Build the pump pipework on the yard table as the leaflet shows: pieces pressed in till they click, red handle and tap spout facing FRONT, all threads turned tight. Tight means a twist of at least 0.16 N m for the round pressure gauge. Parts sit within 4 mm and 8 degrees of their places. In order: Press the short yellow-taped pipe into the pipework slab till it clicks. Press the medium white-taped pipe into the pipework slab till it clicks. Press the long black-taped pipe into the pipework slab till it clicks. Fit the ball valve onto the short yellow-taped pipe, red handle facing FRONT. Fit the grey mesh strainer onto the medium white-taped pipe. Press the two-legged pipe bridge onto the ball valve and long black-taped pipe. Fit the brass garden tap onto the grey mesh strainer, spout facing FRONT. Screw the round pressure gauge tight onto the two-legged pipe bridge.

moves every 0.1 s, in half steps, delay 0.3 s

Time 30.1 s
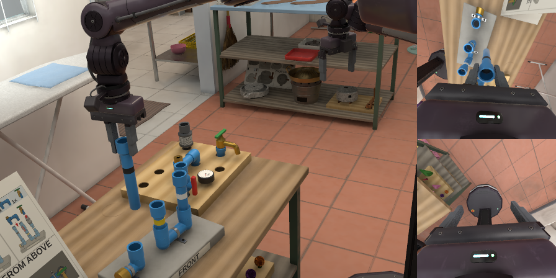C527 R593644630500600500586500551110e669612585 L445625486500600500409500541034e516534478

L506508448e494502507
L505516474e492512508
L505512491
hold
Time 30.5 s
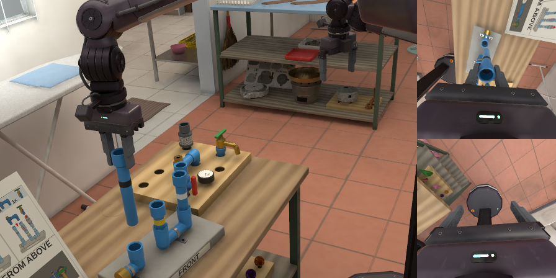C527 R593645630500600500586500551110e669613585 L446623467500600500409500542034e517530478

hold
hold
L502508494
L500520492
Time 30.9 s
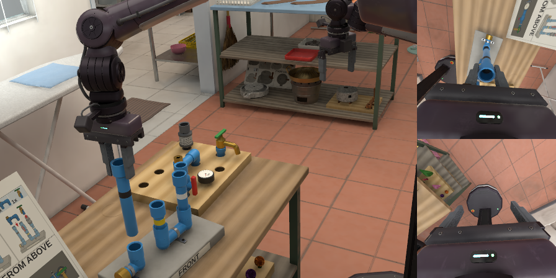C527 R593645630500600500586500551110e669613585 L446626465500600500409500542034e517531478

L502528494
L502530499
L502526499
L504520499500502500500
